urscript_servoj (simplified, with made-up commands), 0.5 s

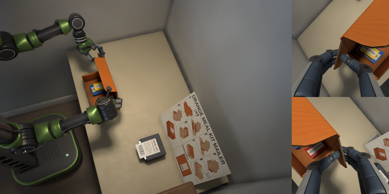R joints 2 3 95 36 -98 28, 560 -137 965, 57 24 -79, 70 -63 32, 0, tips 0 -8 143, 12 5 145, -12 7 146. L joints 4 6 92 36 -102 21, 572 144 967, 55 -29 -78, -76 -56 -33, 0, tips 0 6 143, 12 -7 146, -12 -9 146. Torso joints 786. Base. Camera 406 -577 2106, 24 33 -91, 91 -40 10
right: servoj([0.0361, 0.0475, 1.6606, 0.6358, -1.7159, 0.4842])
right: rq_move(255)
right: set_thumb([0.000, -0.008, 0.143])
right: set_index([0.012, 0.005, 0.145])
right: set_middle([-0.012, 0.007, 0.146])
left: servoj([0.0654, 0.1044, 1.5970, 0.6325, -1.7813, 0.3747])
left: rq_move(255)
left: set_thumb([0.000, 0.006, 0.143])
left: set_index([0.012, -0.007, 0.146])
left: set_middle([-0.012, -0.009, 0.146])
set_torso([0.786])
set_base([0.000, 0.000, 0.0000])

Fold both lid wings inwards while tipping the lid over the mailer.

right: servoj([0.0075, -0.0283, 1.7204, 0.7639, -1.5266, 0.8414])
right: set_thumb([0.000, 0.019, 0.126])
right: set_index([0.012, -0.017, 0.133])
right: set_middle([-0.012, -0.018, 0.132])
left: servoj([0.0476, 0.0287, 1.6636, 0.7767, -1.6249, 0.7448])
left: set_thumb([0.000, -0.020, 0.126])
left: set_index([0.012, 0.017, 0.132])
left: set_middle([-0.012, 0.017, 0.131])
